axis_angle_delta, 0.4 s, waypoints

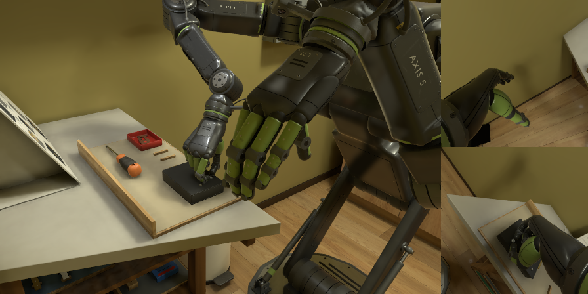R 416 -100 31, 0 -1 -100, 91 42 0, 4, tips 17 33 106, 18 59 108, 7 45 64, -10 42 56, -22 42 51. L 558 226 264, 0 0 -100, -100 0 0, 96, tips 15 12 123, 21 -106 124, 4 -106 125, -13 -107 122, -28 -104 102. Base. Camera 833 482 470, -55 -71 -44, -80 60 2

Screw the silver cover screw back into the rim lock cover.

right position: 0.3 0.3 0.1; rotation: 0.02 -0.01 1.00 28.9; gripper: 0.4; thumb: 0.0 0.0 0.0; index: 0.0 0.1 0.1; middle: 0.0 0.0 0.1; ring: 0.0 0.0 0.1; little: 0.0 0.0 0.1
left position: 0.0 0.0 0.0; rotation: 1.00 -0.05 -0.08 0.1
base: 0.0 0.0 0.0
